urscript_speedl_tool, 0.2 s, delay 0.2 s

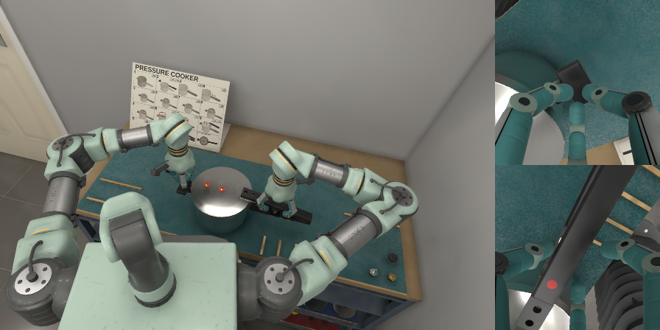R 152 810 522, 4 100 5, -29 6 -96, 56, tips 0 -37 146, 30 18 146, -30 18 146. L -161 833 622, 0 100 0, -97 0 26, 12, tips 0 15 146, 12 -7 147, -12 -7 147. Base. Camera 976, 5 76 64, 100 -7 0

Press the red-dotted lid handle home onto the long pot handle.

speedl(in_tool([0.000, -0.002, -0.045, -0.13, -0.05, 0.00]), a=5) # right
rq_move(152) # right
set_thumb([0.000, 0.000, 0.000]) # right
set_index([0.000, 0.000, 0.000]) # right
set_middle([0.000, 0.000, 0.000]) # right
speedl(in_tool([0.000, 0.000, 0.000, 0.00, 0.00, 0.00]), a=5) # left
rq_move(233) # left
set_thumb([0.000, 0.000, 0.000]) # left
set_index([0.000, 0.000, 0.000]) # left
set_middle([0.000, 0.000, 0.000]) # left
set_base([0.000, 0.000, 0.00])
